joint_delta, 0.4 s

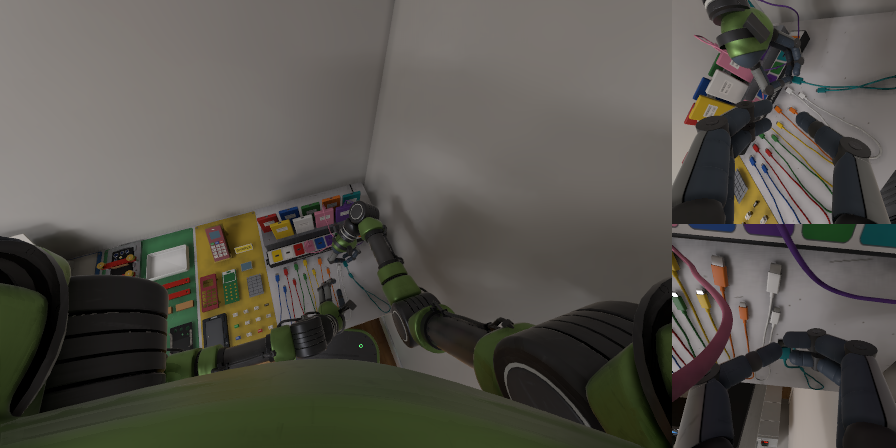R joints -20 10 74 43 -102 87, 414 -11 65, -21 -3 -98, 50 -86 -8, 3, tips 0 -10 129, 12 8 129, -12 12 132. L joints -72 -34 123 -13 -58 101, 285 17 160, 82 -3 -57, -46 -63 -63, 26, tips 0 22 146, 12 -21 146, -12 -21 147. Torso joints 816. Base. Head 3 62. Camera 97 4 953, 47 2 -88, 5 -100 0

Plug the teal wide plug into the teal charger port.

R499510487580489714497t500503499i500500500m500496498 L518506489513509479501t500500500i500499500m500500500 B500500500 E500500
